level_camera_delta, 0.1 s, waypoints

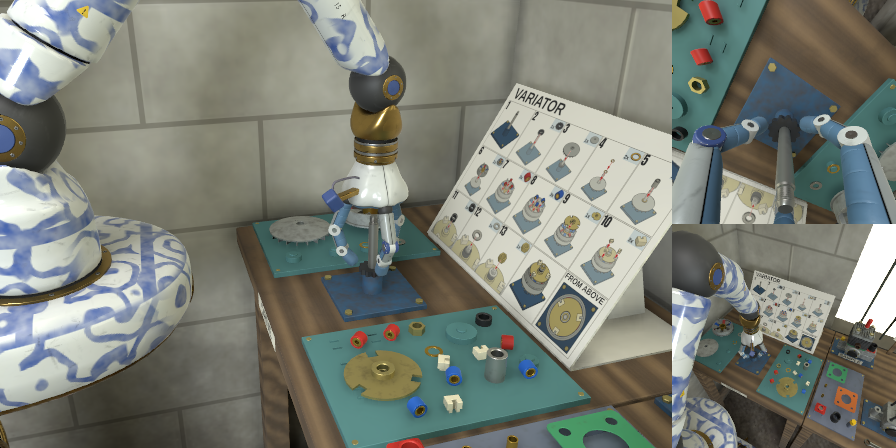R 53 403 809, 0 100 0, -33 0 94, 43, tips 0 -30 146, 26 14 147, -25 15 147. Base. Camera 1265, 0 40 92, 100 0 0

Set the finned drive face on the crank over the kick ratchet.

R492428513500500500550t500473500i523513500m477513500 B500500500
